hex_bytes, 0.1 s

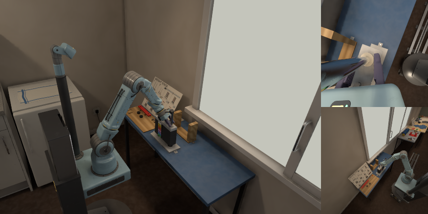R 95 902 1306, 57 77 -29, -45 0 -89, 41. Base. Camera 1108, 2 50 86, 100 -3 0

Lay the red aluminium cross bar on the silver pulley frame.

80580876F8008008006F7800800800
